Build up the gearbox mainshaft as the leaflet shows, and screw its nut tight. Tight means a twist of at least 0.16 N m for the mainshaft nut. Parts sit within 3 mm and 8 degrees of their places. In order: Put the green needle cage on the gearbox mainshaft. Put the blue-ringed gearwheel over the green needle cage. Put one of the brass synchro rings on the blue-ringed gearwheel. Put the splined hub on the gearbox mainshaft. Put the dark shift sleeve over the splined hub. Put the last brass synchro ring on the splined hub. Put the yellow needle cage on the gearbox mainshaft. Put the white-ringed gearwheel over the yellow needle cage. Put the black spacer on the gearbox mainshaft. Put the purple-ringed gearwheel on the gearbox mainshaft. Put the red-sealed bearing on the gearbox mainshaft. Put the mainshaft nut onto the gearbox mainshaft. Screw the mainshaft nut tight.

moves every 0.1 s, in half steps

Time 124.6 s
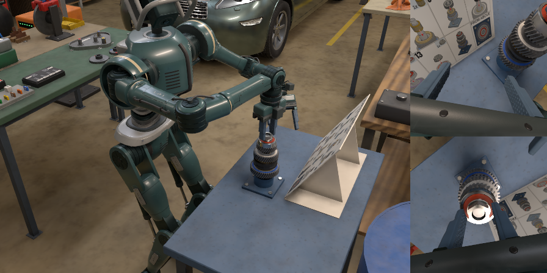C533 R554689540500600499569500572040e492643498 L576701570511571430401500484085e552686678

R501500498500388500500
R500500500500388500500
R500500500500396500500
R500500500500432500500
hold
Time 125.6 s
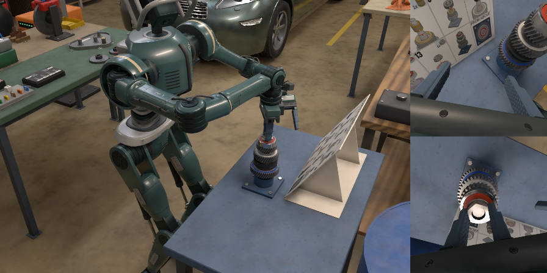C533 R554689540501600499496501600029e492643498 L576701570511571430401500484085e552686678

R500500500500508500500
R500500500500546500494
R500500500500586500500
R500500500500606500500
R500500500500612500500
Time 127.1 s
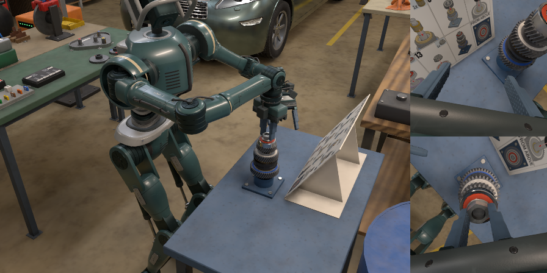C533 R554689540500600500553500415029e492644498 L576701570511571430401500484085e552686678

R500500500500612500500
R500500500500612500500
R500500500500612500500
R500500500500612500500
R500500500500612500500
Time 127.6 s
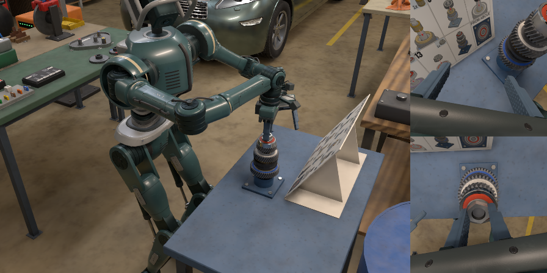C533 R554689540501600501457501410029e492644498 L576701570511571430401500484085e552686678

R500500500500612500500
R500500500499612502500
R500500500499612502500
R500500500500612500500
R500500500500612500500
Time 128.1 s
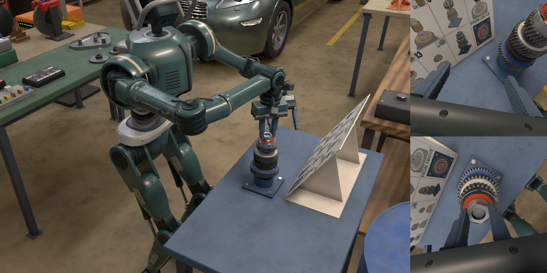C533 R554689540501600500401501488029e492645498 L576701570511571430401500484085e552686678

R500500500500612500500e503508502
R500500500500604500500 Le500502500
R500500500499568502500e504508505
hold
hold
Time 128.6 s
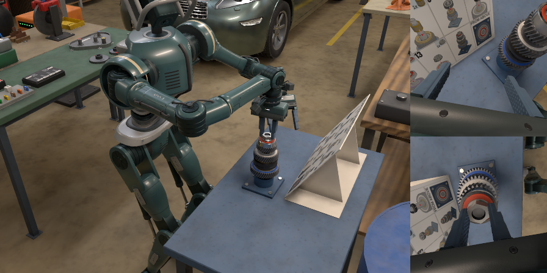C533 R554689540501600500411501546029e492646498 L576701570511571430401500484085e552686678

R500500500500500500500
hold
hold
R500500500500500500511
hold
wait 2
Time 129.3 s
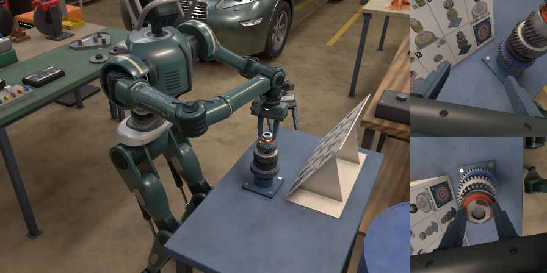C533 R554689540501600500412501547040e492646498 L576701570511571430401500484085e552686678

R500500500500492500500
R500500500500456500500
R500500500500414500500
R500500500500394500500
R500500500500390500500
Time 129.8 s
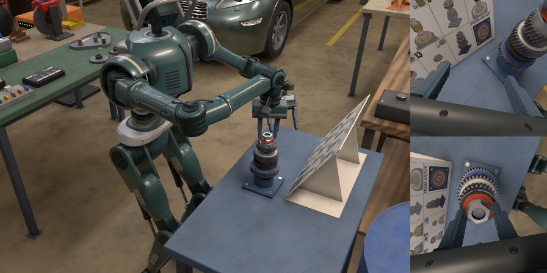C533 R554689540501600500400501498040e492646498 L576701570511571430401500484085e552686678

R500500500500388500500
R500500500500388500500
R500500500500388500500
R500500500500388500500
R500500500500388500500
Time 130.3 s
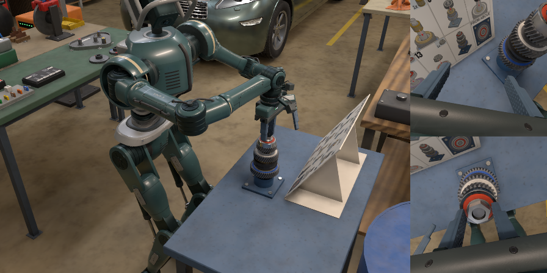C533 R554689540500600500449501414040e492645498 L576701570511571430401500484085e552686678

R500500500500388500500
R500500500500388500500
R500500500500388500500
R500500500500390500500
R500500500500388500500
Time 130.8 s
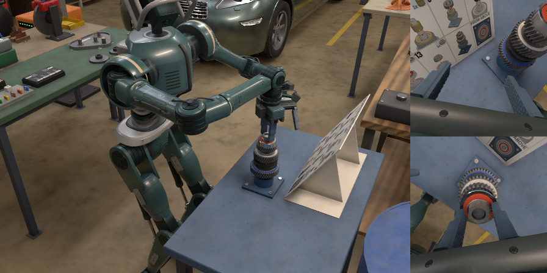C533 R554689540500600500545500411040e492645498 L576701570511571430401500484085e552686678

R500500500500388500500
R500500500502388501500
R500500500502388501500
R500500500500388500500
R500500500500388500500
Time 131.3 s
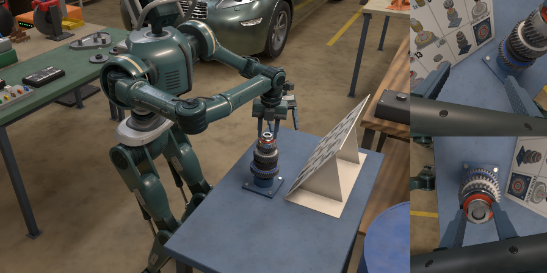C533 R554689540500600500600500490040e492644498 L576701570511571430401500484085e552686678

R500500500500388500500
R500500500500388500500
R500500500500388500500
R501500498500388500500
R501500498500388500500
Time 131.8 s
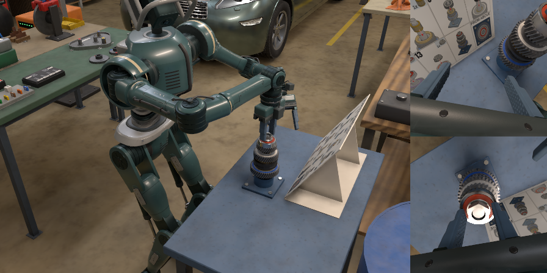C533 R554689540500600499562500579040e492644498 L576701570511571430401500484085e552686678

R500500500500388500500
R500500500500396500500
R500500500500434500500
R500500500500474500500
hold
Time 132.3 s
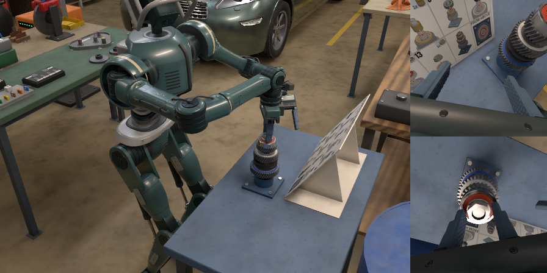C533 R554689540501600499496501600040e492643498 L576701570511571430401500484085e552686678

R500500500500500500484
hold
hold
hold
R500500500500508500500
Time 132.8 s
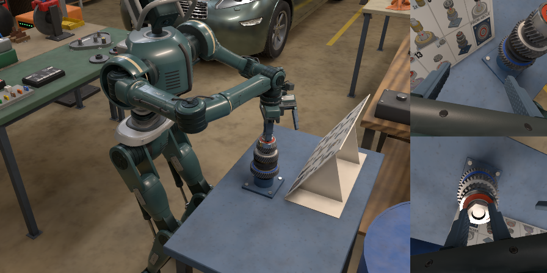C533 R554689540501600499496501600029e492643498 L576701570511571430401500484085e552686678

R500500500500546500494
R500500500500586500500
R500500500500606500500
R500500500500610500500
R500500500500612500500
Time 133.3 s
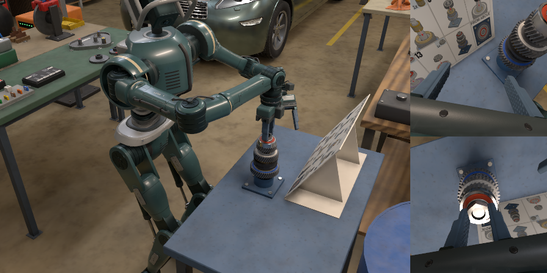C533 R554689540500600499553500585029e492644498 L576701570511571430401500484085e552686678

R500500500500614500500
R500500500500612500500
R500500500500612500500
R500500500500612500500
R500500500500612500500
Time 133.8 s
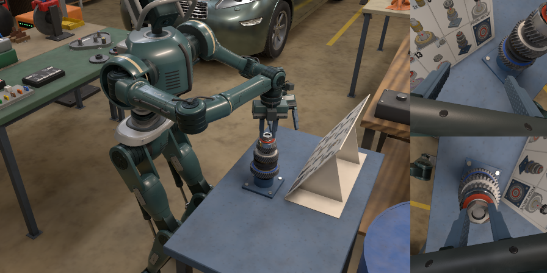C533 R554689540500600500599500490029e492644498 L576701570511571430401500484085e552686678

R500500500500612500500
R500500500500612500500
R500500500500612500500
R502500501500612500500
R502500501500612500500
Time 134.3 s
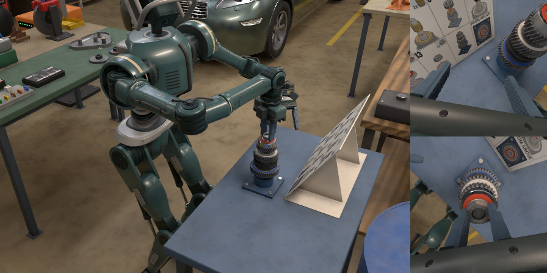C533 R554689540500600501544501410029e492644498 L576701570511571430401500484085e552686678

R502500501500612500500
R502500501500612500500
R502500501500612500500
R500500500500612500500
R500500500500612500500
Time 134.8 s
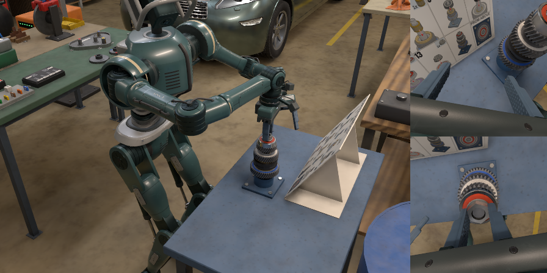C533 R554689540501600501448501415029e492645498 L576701570511571430401500484085e552686678

R500500500499612502500
R500500500499612502500
R500500500500612500500
R500500500500612500500
R500500500499612502500
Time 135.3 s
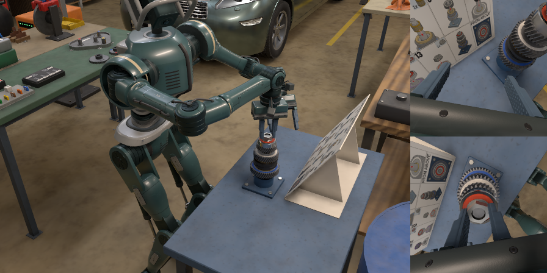C533 R554689540501600500400501498029e492645498 L576701570511571430401500484085e552686678

R500500500499606502500
R500500500500566500500
R500500500500526500500
hold
hold
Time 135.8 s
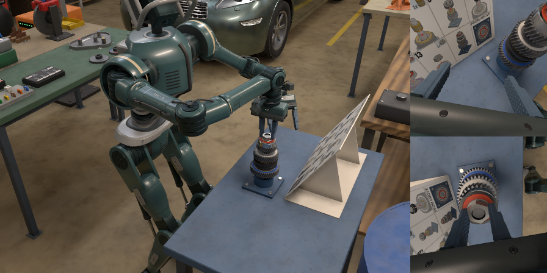C533 R554689540501600500412501547029e492646498 L576701570511571430401500484085e552686678

R500500500500500500511
hold
hold
hold
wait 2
R500500500500492500500
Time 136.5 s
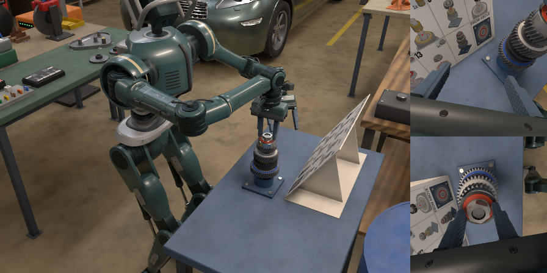C533 R554689540501600500412501547040e492646498 L576701570511571430401500484085e552686678

R500500500500454500500
R500500500500414500500
R500500500500394500500
R500500500500390500500
R500500500500388500500
